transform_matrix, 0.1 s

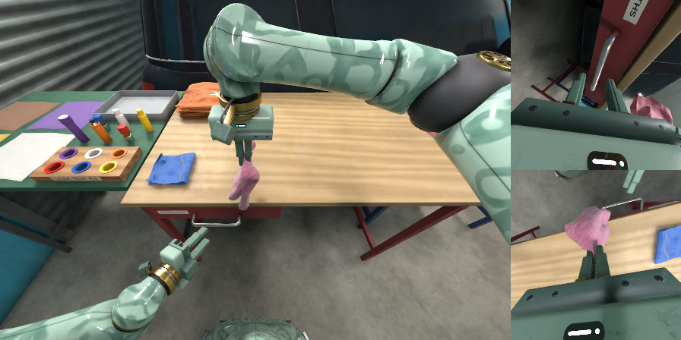R 470 24 976, 0 -1 -100, 0 100 -1, 4. L 381 154 738, 83 -41 -38, 41 0 91, 36. Base. Head 0 49. Camera 197 0 1251, 66 0 -75, 0 -100 0
right matrix: -1.000 0.004 -0.002 0.470 0.004 1.000 -0.005 0.024 0.002 -0.005 -1.000 0.976; gripper: 0.004
left matrix: 0.374 0.412 0.831 0.381 0.912 -0.003 -0.409 0.154 -0.166 0.911 -0.377 0.738; gripper: 0.036
base: 0.000 0.000 0.000
head: 0.000 0.850

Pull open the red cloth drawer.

right matrix: -1.000 0.004 -0.001 0.470 0.004 1.000 -0.005 0.024 0.001 -0.005 -1.000 0.976; gripper: 0.001
left matrix: 0.331 0.315 0.889 0.386 0.939 -0.014 -0.345 0.149 -0.097 0.949 -0.300 0.740
head: 0.000 0.848
